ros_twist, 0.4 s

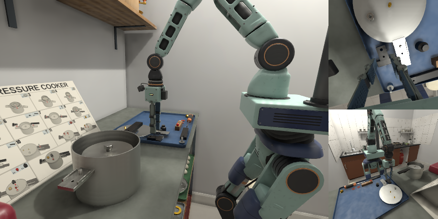R 461 17 869, 0 -1 -100, -5 -100 1, 38. Base. Camera 235 719 1124, 25 -94 -23, -97 -26 2

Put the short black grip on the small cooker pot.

twist: {linear: {x: 0.004, y: -0.001, z: -0.002}, angular: {x: 0.00, y: 0.00, z: 1.99}}
gripper: {position: 0.038}
cmd_vel: {linear: {x: 0.000, y: 0.000}, angular: {z: 0.000}}
